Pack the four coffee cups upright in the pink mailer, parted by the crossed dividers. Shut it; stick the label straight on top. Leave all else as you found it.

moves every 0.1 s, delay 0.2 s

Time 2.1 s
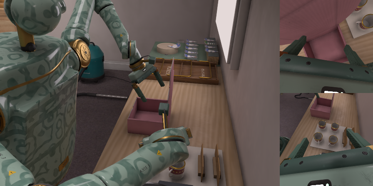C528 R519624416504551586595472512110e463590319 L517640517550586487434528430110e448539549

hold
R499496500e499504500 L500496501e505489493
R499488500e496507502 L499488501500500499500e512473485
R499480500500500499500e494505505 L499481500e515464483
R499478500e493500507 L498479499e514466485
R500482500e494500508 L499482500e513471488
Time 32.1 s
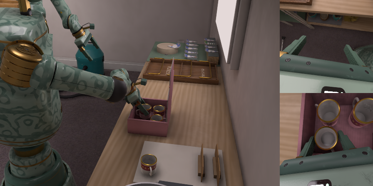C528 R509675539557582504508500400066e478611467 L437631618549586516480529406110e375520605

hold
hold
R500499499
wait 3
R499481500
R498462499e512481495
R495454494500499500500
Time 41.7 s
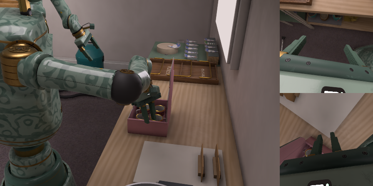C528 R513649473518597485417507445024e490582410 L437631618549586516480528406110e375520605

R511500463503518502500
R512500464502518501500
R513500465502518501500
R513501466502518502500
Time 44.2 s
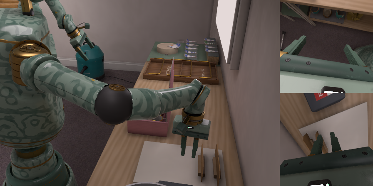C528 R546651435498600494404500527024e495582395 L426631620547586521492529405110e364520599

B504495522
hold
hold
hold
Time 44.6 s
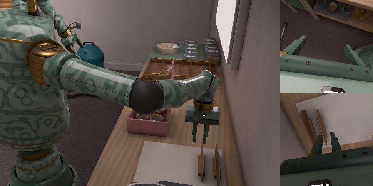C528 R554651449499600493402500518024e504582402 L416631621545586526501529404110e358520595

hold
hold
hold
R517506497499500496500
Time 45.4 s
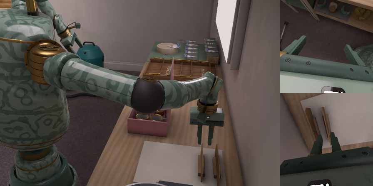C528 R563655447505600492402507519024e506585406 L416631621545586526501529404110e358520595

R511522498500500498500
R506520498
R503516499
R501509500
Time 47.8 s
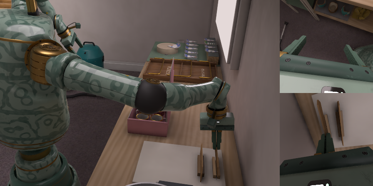C528 R568653446510599491402512518002e506583405 L416631621545586526501529404110e358520595

R449483506
R447489506500500502500
R446490506
R445491508
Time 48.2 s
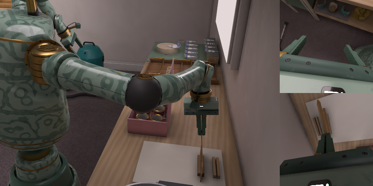C528 R549642448510599491402512518002e500578394 L416631621545586526501529404110e358520595

R446492511501500502500
R450493518501500503500
R453495527
R462499538500500503500
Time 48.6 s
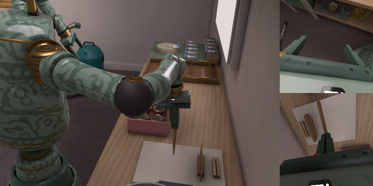C528 R526638453509599492402510518002e497577389 L416631621545586526501529404110e358520595

R472503546e524495538
R483505551501500502500e525496548
R492507553501500502500
R497509555501499502500
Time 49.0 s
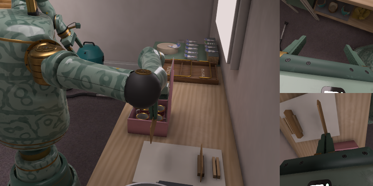C528 R512638470506599491402507518002e506575405 L416631621545586526501529404110e358520595

R501509554501499502500
R502509554501500502500
R502509554
R502509555502500501500
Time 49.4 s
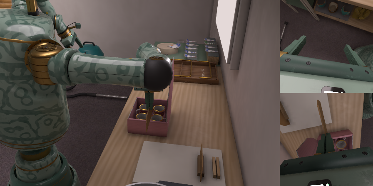C528 R511642493502600491402504518002e513577429 L416631621545586526501529404110e358520595

R502509555
R502509555501499501500
R502509550501500502500
R501505531
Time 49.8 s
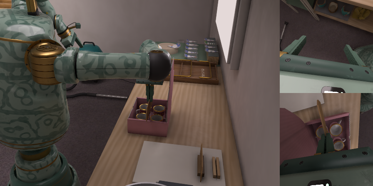C528 R512646517500600492402501518002e511580452 L416631621545586526501529404110e358520595

R500502511
hold
hold
R503508499
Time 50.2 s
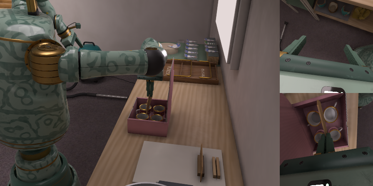C528 R512648528499600493402500518002e509582460 L416631621545586526501529404110e358520595

R505517499
R504519499
R502517499
R500518499
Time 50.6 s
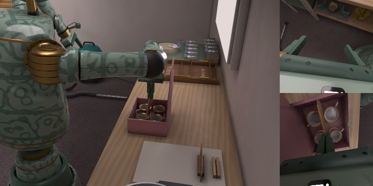C528 R513653528498600493402500518002e509586460 L416631621545586526501529404110e358520595

R499521499
R500523500
R500524500
R500520500
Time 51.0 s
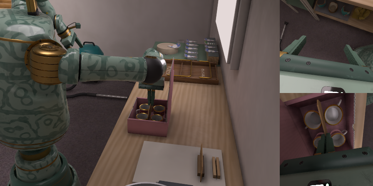C528 R513662527498600493402500518002e508592461 L416631621545586526501529404110e358520595

R499515500500499500520
R499508499
hold
hold
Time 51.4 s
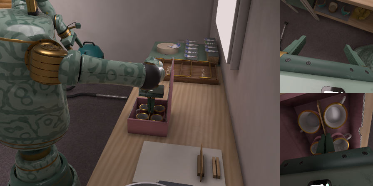C528 R513670527498600493401500517021e506596462 L416631621545586526501529404110e358520595

hold
hold
hold
R499482501
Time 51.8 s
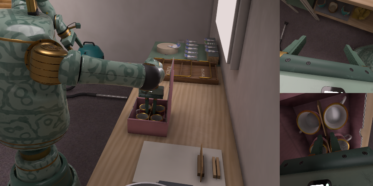C528 R513670527498600493401500517022e506596461 L416631621545586526501529404110e358520595

R497464499
R494457489
R491462477499501500500
R491476462498501500500
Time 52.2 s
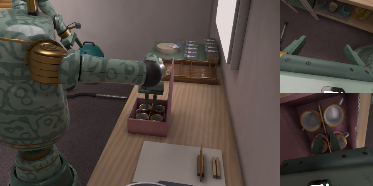C528 R513660527499600493401500517022e509589458 L416631622545586526501528404110e358520595

R492492449496500501500
R492500444496500501500
R492502443496500501500
R492501443496500501500
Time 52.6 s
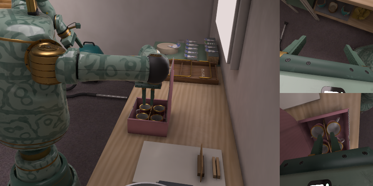C528 R509652509499599490402500518022e513583440 L416631621545586526501528404110e358520595

R493502443496500502500
R494502443496500502500
R495502442496501501500
R502502443495501501500
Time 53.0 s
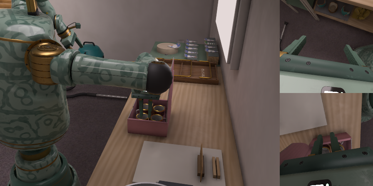C528 R506653485497599486402500518022e511581419 L416631621545586526501528404110e358520595

R512503447495500501500
R526503454496500501500
R538502464496500501500
R548502476
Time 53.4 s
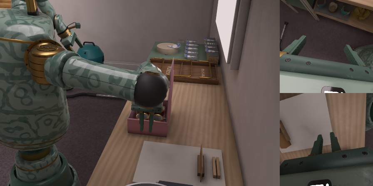C528 R509654461496598480402500518022e504581401 L416631621545586526501528404110e358520595

R553502488497500500500
R555501495
R555500499498500500500
R555500500
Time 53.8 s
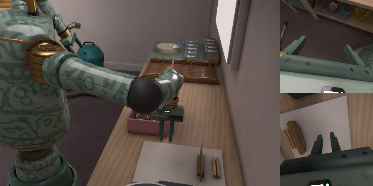C528 R531655453495597477402499518022e505582403 L416631621545586526501529404110e358520595

R551501500499500499500
R533501500
hold
hold
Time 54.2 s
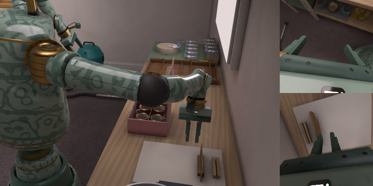C528 R553655452494597475402499519022e509584414 L416631621545586526501529404110e358520595

hold
R500500500
hold
R500500500
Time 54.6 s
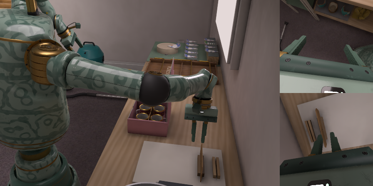C528 R554655453495597475402500519022e509584414 L416631621545586526501529404110e358520595

hold
R500500501
hold
R500500500
hold
R503505499
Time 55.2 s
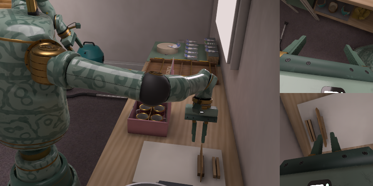C528 R554655453495597475402500519022e509584414 L416631621545586526501529404110e358520595

R509515498
R511521497
R509520498
R506517499
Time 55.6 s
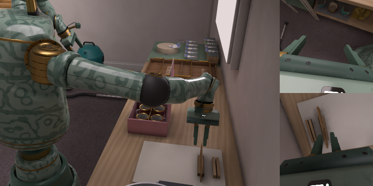C528 R557661452495597475402500519022e510587417 L416631621545586526501529404110e358520595

R502515500
R500511500
hold
R500500500500500500500
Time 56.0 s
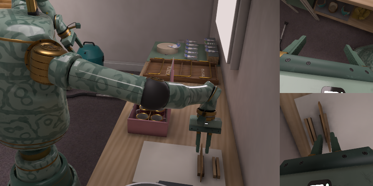C528 R559667452495597475402500519022e510591420 L416631621545586526501529404110e358520595

hold
R500500500500500500478
hold
hold
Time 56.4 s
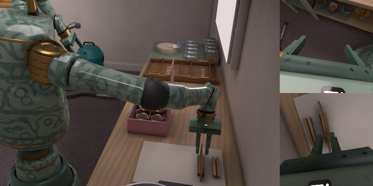C528 R559668452495597475402500519022e510591420 L416631621545586526501529404110e358520595

hold
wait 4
R499499499
hold
hold
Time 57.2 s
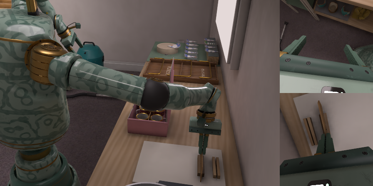C528 R559668452495597475402500518002e510591420 L416631621545586526501529404110e358520595

hold
R499487500
R499475500
R498465500
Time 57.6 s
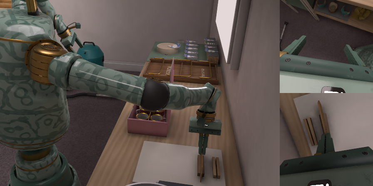C528 R559666452495597475402500519002e510590419 L417631621545586526501529404110e358520595

R495460501
R483459504
R469464506e496476481
R456478508
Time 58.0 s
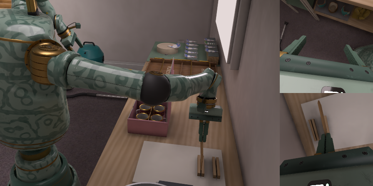C528 R555649453496597475402500518002e509582414 L417631621545586526501529404110e358520595

R448490511
R445496512500500501500
R445497514500499501500
R447498519500495501500
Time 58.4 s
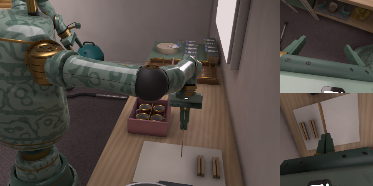C528 R534643457496597475402501518002e507576406 L416631621545586526501529404110e358520595

R452499525500490501500
R460500529500485501500
R469501533500482501500
R479501532500481501500
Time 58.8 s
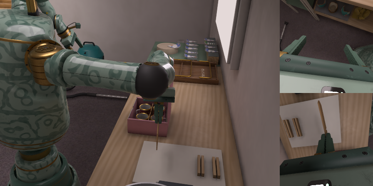C528 R514642467500597474400501504002e508575410 L416631621545586526501529404110e358520595

R485502531500480501500
R491502530501481500500
R494502530501481500500
R497501529501481500500
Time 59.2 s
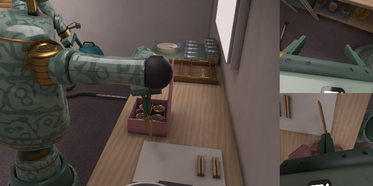C528 R507643481507596475403500475002e512576424 L416631621545586526501529404110e358520595

R498502528500481500500
R500502527500481500500
R501502528501480500500
R500502528501480500500
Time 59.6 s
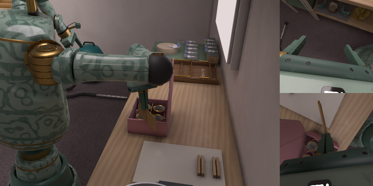C528 R506644493513596477415500448002e513578436 L416631621545586526501529404110e358520595

R500502527500481500500
R500502528500481500500
R501502528501481500500
R500502528501481500500
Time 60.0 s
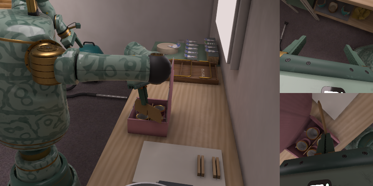C528 R506645506519597482434499425002e512582445 L416631621545586526501529404110e358520595

R500502528501481499500
R500502528500480499500
R500502528500480500500e494515517
R500502528500481500500
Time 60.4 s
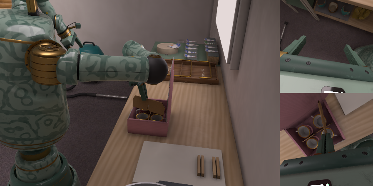C528 R506646518523597489459500409002e511586454 L416631621545586526501529404110e358520595

R500502526501483500500
R500501516501489500500
hold
R500499500
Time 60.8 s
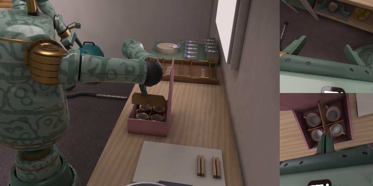C528 R506647528525597495481499402002e508591460 L416631622545586526501529404110e358520595

hold
R500500499
R504507498500499500500
R508515498
R507518498500499500500
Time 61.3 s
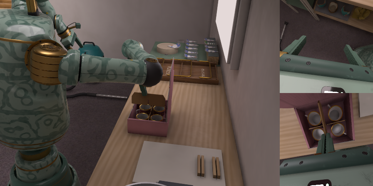C528 R507648528525597495482500402002e508593460 L416631621545586526501529404110e358520595

R504518499
R501519499
R499519499
R499518499
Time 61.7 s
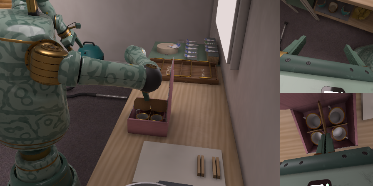C528 R509656528525597495483500401002e507598459 L416631621545586526501529404110e358520595

R499518500
R500516500
R500514500
R499513499
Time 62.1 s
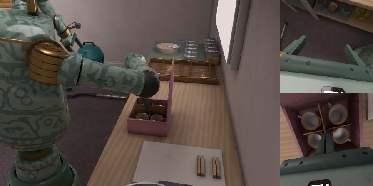C528 R509664528525597495483500401002e505603459 L416631621545586526501529404110e358520595

R499512499500500500511
R500507500
R500502500
hold
